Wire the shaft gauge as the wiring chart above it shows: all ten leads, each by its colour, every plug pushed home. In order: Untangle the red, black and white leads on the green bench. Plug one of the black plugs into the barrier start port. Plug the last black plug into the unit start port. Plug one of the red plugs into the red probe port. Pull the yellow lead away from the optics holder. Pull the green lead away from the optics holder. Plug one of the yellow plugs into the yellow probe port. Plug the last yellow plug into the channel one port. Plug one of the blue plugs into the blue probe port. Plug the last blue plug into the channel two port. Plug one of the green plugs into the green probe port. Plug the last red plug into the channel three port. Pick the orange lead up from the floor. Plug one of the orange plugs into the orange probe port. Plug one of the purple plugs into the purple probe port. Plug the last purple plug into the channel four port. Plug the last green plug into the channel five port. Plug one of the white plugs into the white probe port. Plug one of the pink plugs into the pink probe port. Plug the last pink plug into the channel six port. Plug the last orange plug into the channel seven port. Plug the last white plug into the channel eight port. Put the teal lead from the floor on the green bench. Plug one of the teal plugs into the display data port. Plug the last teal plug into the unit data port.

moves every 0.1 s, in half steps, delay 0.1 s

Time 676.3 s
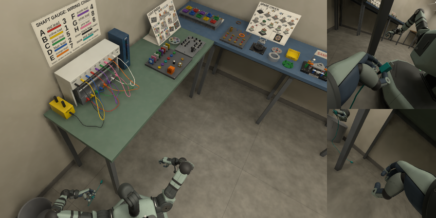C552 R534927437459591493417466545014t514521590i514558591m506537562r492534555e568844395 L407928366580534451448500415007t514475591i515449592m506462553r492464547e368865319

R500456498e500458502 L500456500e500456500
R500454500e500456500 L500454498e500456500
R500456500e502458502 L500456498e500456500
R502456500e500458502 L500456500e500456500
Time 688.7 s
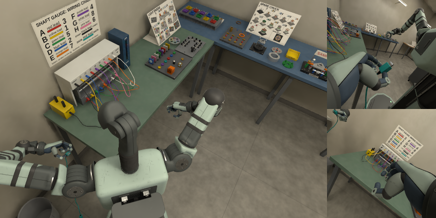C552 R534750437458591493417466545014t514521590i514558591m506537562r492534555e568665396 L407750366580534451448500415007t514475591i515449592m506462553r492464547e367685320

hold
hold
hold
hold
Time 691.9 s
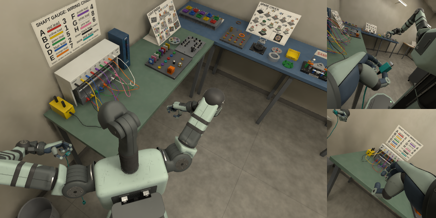C552 R534750437458591493417466545014t514521590i514558591m506537562r492534555e568665396 L407750366580534451448500415007t514475591i515449592m506462553r492464547e367685320

hold
hold
hold
hold
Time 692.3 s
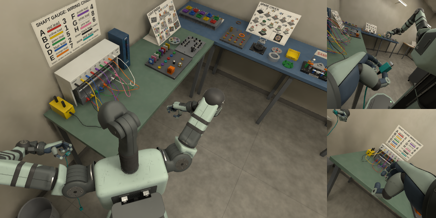C552 R534750437458591493417466545014t514521590i514558591m506537562r492534555e568665396 L407750366580534451448500415007t514475591i515449592m506462553r492464547e367685320

hold
hold
hold
hold
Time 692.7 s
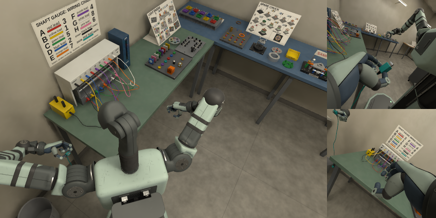C552 R534750437458591493417466545014t514521590i514558591m506537562r492534555e568665396 L407750366580534451448500415007t514475591i515449592m506462553r492464547e367685320

hold
hold
hold
hold
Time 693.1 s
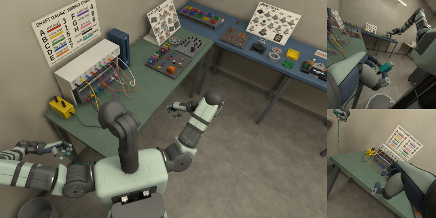C552 R534750437458591493417466545014t514521590i514558591m506537562r492534555e568665396 L407750366580534451448500415007t514475591i515449592m506462553r492464547e367685320

hold
hold
hold
hold
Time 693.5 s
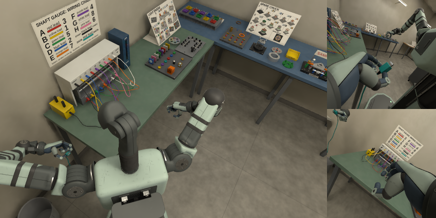C552 R534750437458591493417466545014t514521590i514558591m506537562r492534555e568665396 L407750366580534451448500415007t514475591i515449592m506462553r492464547e367685320

hold
hold
hold
hold
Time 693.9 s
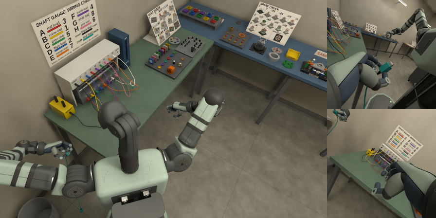C552 R534750437458591493417466545014t514521590i514558591m506537562r492534555e568665396 L407750366580534451448500415007t514475591i515449592m506462553r492464547e367685320

hold
hold
hold
hold
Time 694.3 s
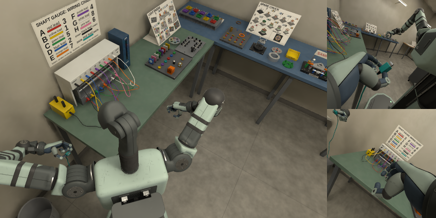C552 R534750437458591493417466545014t514521590i514558591m506537562r492534555e568665396 L407750366580534451448500415007t514475591i515449592m506462553r492464547e367685320

Lt501494497i502508495
hold
hold
hold
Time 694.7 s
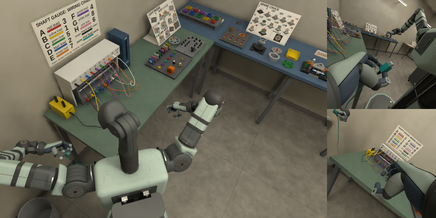C552 R534750437458591493417466545014t514521590i514558591m506537562r492534555e568665396 L407750366580534451448500415007t515475591i516449592m506462553r492464547e367685320

hold
hold
hold
hold
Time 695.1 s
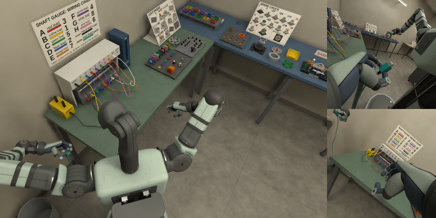C552 R534750437458591493417466545014t514521590i514558591m506537562r492534555e568665396 L407750366580534451448500415007t515475591i516449592m506462553r492464547e367685320

hold
hold
hold
hold
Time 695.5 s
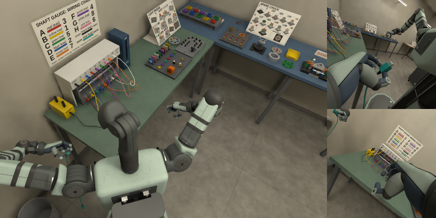C552 R534750437458591493417466545014t514521590i514558591m506537562r492534555e568665396 L407750366580534451448500415007t515475591i516449592m506462553r492464547e367685320

hold
hold
hold
hold
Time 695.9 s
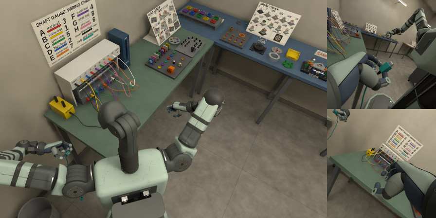C552 R534750437458591493417466545014t514521590i514558591m506537562r492534555e568665396 L407750366580534451448500415007t515475591i516449592m506462553r492464547e367685320

hold
hold
hold
hold
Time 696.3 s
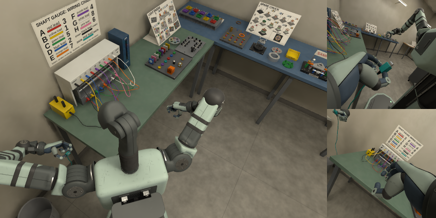C552 R534750437458591493417466545014t514521590i514558591m506537562r492534555e568665396 L407750366580534451448500415007t515475591i516449592m506462553r492464547e367685320

hold
hold
hold
hold
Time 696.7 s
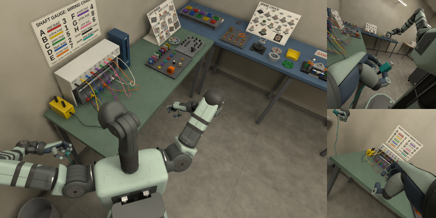C552 R534750437458591493417466545014t514521590i514558591m506537562r492534555e568665396 L407750366580534451448500415007t515475591i516449592m506462553r492464547e367685320

hold
hold
hold
hold
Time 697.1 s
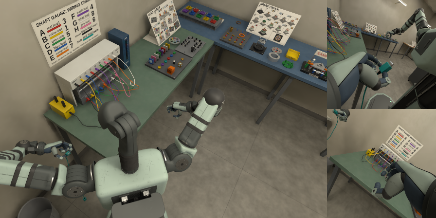C552 R534750437458591493417466545014t514521590i514558591m506537562r492534555e568665396 L407750366580534451448500415007t515475591i516449592m506462553r492464547e367685320

hold
hold
hold
hold
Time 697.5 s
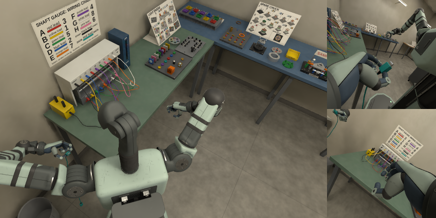C552 R534750437458591493417466545014t514521590i514558591m506537562r492534555e568665396 L407750366580534451448500415007t515475591i516449592m506462553r492464547e367685320

hold
hold
hold
hold
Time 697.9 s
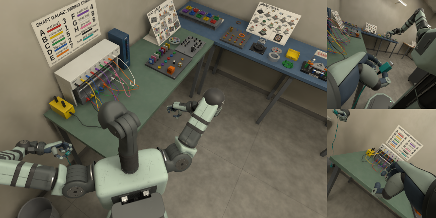C552 R534750437458591493417466545014t514521590i514558591m506537562r492534555e568665396 L407750366580534451448500415007t515475591i516449592m506462553r492464547e367685320

hold
hold
hold
hold
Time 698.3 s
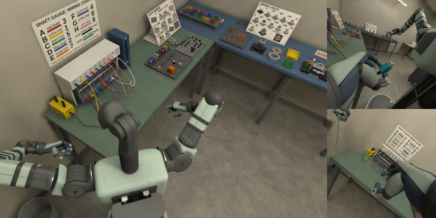C552 R534750437458591493417466545014t514521590i514558591m506537562r492534555e568665396 L407750366580534451448500415007t515475591i516449592m506462553r492464547e367685320

hold
hold
hold
hold
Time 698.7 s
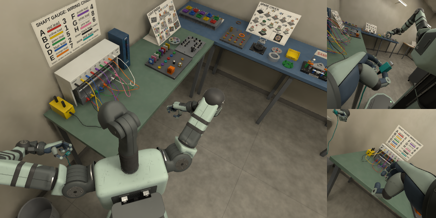C552 R534750437458591493417466545014t514521590i514558591m506537562r492534555e568665396 L407750366580534451448500415007t515475591i516449592m506462553r492464547e367685320

hold
hold
hold
hold
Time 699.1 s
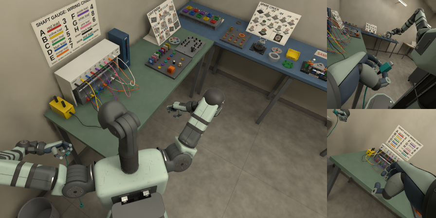C552 R534750437458591493417466545014t514521590i514558591m506537562r492534555e568665396 L407750366580534451448500415007t515475591i516449592m506462553r492464547e367685320

hold
hold
hold
hold
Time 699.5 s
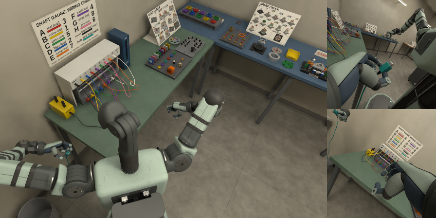C552 R534750437458591493417466545014t514521590i514558591m506537562r492534555e568665396 L407750366580534451448500415007t515475591i516449592m506462553r492464547e367685320

hold
hold
hold
hold
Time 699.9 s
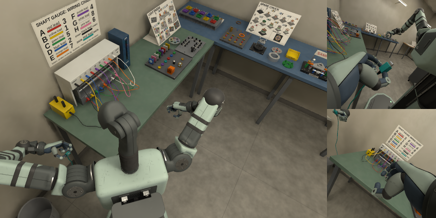C552 R534750437458591493417466545014t514521590i514558591m506537562r492534555e568665396 L407750366580534451448500415007t515475591i516449592m506462553r492464547e367685320

hold
hold
hold
hold
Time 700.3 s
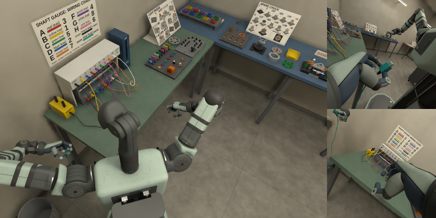C552 R534750437458591493417466545014t514521590i514558591m506537562r492534555e568665396 L407750366580534451448500415007t515475591i516449592m506462553r492464547e367685320

hold
hold
hold
hold
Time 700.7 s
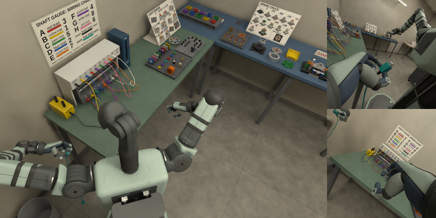C552 R534750437458591493417466545014t514521590i514558591m506537562r492534555e568665396 L407750366580534451448500415007t515475591i516449592m506462553r492464547e367685320

hold
hold
hold
hold
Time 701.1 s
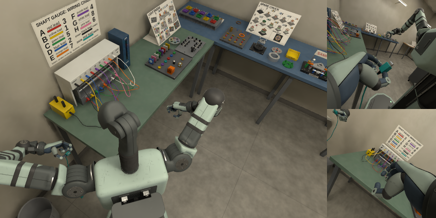C552 R534750437458591493417466545014t514521590i514558591m506537562r492534555e568665396 L407750366580534451448500415007t515475591i516449592m506462553r492464547e367685320

hold
hold
hold
hold
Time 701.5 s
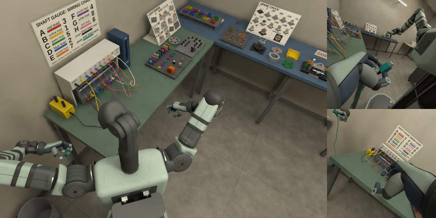C552 R534750437458591493417466545014t514521590i514558591m506537562r492534555e568665396 L407750366580534451448500415007t515475591i516449592m506462553r492464547e367685320

hold
hold
hold
hold
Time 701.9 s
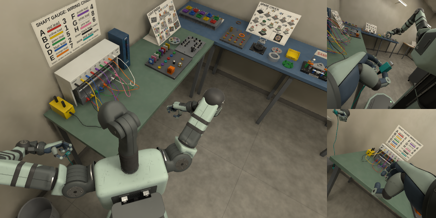C552 R534750437458591493417466545014t514521590i514558591m506537562r492534555e568665396 L407750366580534451448500415007t515475591i516449592m506462553r492464547e367685320

hold
hold
hold
hold
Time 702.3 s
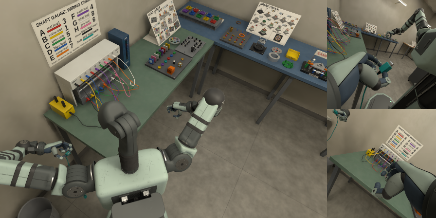C552 R534750437458591493417466545014t514521590i514558591m506537562r492534555e568665396 L407750366580534451448500415007t515475591i516449592m506462553r492464547e367685320

hold
hold
hold
hold
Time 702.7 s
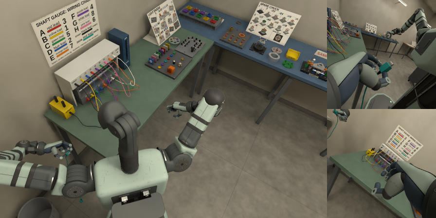C552 R534750437458591493417466545014t514521590i514558591m506537562r492534555e568665396 L407750366580534451448500415007t515475591i516449592m506462553r492464547e367685320

hold
hold
hold
hold
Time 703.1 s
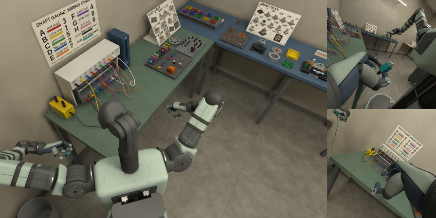C552 R534750437458591493417466545014t514521590i514558591m506537562r492534555e568665396 L407750366580534451448500415007t515475591i516449592m506462553r492464547e367685320

hold
hold
hold
hold
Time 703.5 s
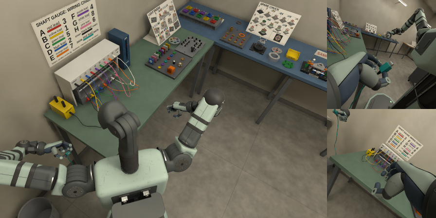C552 R534750437458591493417466545014t514521590i514558591m506537562r492534555e568665396 L407750366580534451448500415007t515475591i516449592m506462553r492464547e367685320

hold
hold
hold
Lt501493497i501507496
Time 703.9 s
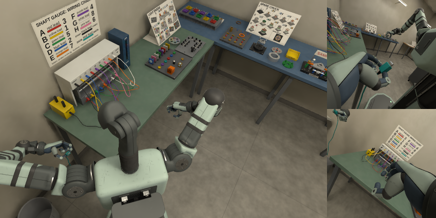C552 R534750437458591493417466545014t514521590i514558591m506537562r492534555e568665396 L407750366580534451448500415007t515475591i516449592m506462553r492464547e367685320

hold
hold
hold
hold
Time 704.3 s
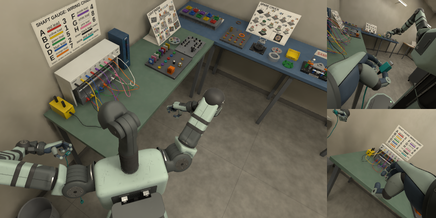C552 R534750437458591493417466545014t514521590i514558591m506537562r492534555e568665396 L407750366580534451448500415007t515475590i516449592m506462553r492464547e367685320

hold
hold
hold
hold
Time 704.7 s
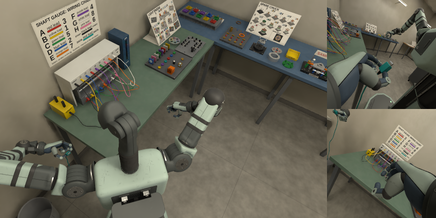C552 R534750437458591493417466545014t514521590i514558591m506537562r492534555e568665396 L407750366580534451448500415007t515475590i516449592m506462553r492464547e367685320

hold
hold
hold
hold
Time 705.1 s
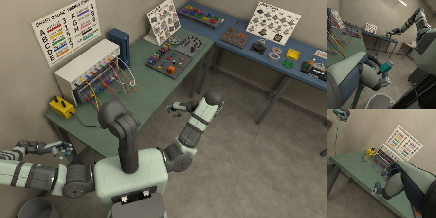C552 R534750437458591493417466545014t514521590i514558591m506537562r492534555e568665396 L407750366580534451448500415007t515475590i516449592m506462553r492464547e367685320

hold
hold
hold
hold
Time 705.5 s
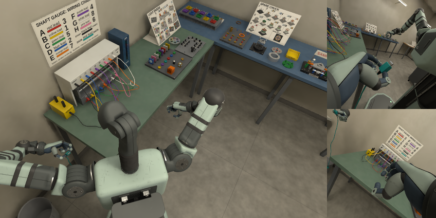C552 R534750437458591493417466545014t514521590i514558591m506537562r492534555e568665396 L407750366580534451448500415007t515475590i516449592m506462553r492464547e367685320

hold
hold
hold
hold
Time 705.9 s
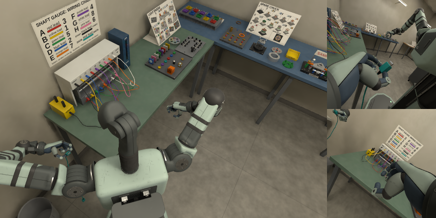C552 R534750437458591493417466545014t514521590i514558591m506537562r492534555e568665396 L407750366580534451448500415007t515475590i516449592m506462553r492464547e367685320

hold
hold
L502482500500502500500
L502462502e507486497
